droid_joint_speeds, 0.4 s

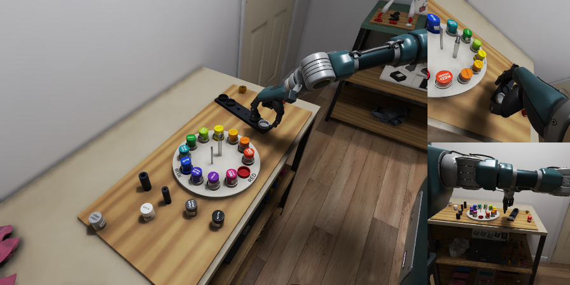R joints 84 86 -99 126 49 -52 56, 459 -306 97, 1 1 -100, 100 -3 1, 48, tips 15 15 124, 24 78 126, 6 78 125, -10 41 65, -21 39 60. Torso joints 693. Base. Camera 233 289 609, 42 -57 -71, -82 -58 -1

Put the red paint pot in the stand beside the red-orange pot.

[-0.06, 0.17, 0.11, -0.42, 0.15, 0.04, -0.04, 0.50, 0.000, 0.000, 0.000, 0.000, 0.000, 0.000, 0.000, 0.000, 0.000, 0.000, -0.003, 0.004, 0.000, 0.000, 0.000, 0.000, 0.000, 0.000, 0.000]
